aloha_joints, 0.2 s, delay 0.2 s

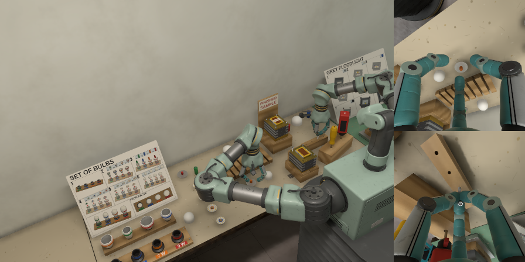R joints 104 38 -124 86 -98 79 -99, 554 -270 87, 0 0 -100, 49 -87 0, 0, tips 0 -6 146, 7 4 146, -8 4 146. L joints 83 45 -78 119 -133 122 121, 430 201 149, 0 0 -100, 0 100 0, 38, tips 0 27 147, 23 -14 147, -24 -13 147. Torso joints 348. Base. Camera -520 794 1344, 72 -28 -63, -44 -89 -12
[1.453, 0.791, -1.359, 2.079, -2.319, 2.132, 2.110, 0.27, 0.000, 0.027, 0.147, 0.023, -0.014, 0.147, -0.024, -0.013, 0.147, 1.820, 0.658, -2.160, 1.504, -1.716, 1.371, -1.736, 0.00, 0.000, -0.006, 0.146, 0.007, 0.004, 0.146, -0.008, 0.004, 0.146, 0.348, 0.000, 0.000, 0.000]

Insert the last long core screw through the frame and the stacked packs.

[1.453, 0.791, -1.359, 2.080, -2.319, 2.132, 2.110, 0.27, 0.000, 0.027, 0.146, 0.023, -0.014, 0.147, -0.023, -0.013, 0.147, 2.037, 0.628, -2.144, 1.670, -1.652, 1.505, -1.698, 0.00, 0.000, 0.000, 0.143, 0.000, 0.000, 0.142, -0.001, 0.000, 0.142, 0.348, 0.000, 0.000, 0.000]
